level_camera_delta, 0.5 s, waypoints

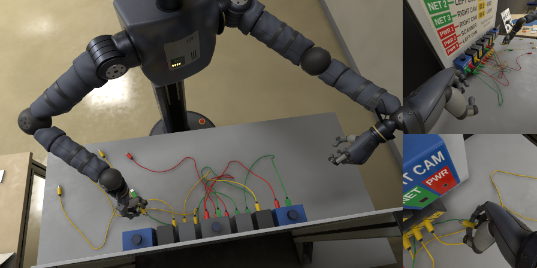R -216 1030 139, 69 73 2, -59 57 -57, 4, tips 18 34 105, 19 59 107, 6 45 62, -10 43 56, -22 42 51. L 443 811 301, -41 88 23, 49 0 87, 16, tips 17 -25 106, 17 -69 107, 7 -44 74, -10 -40 66, -22 -40 59. Base. Camera 1108, 1 91 41, 100 -1 0

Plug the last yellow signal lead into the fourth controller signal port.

R558509485500560500496t500502499i501495498m500500500r500499500l501499500 L500500500500500500501t500500500i500500500m500500500r500500500l500500499
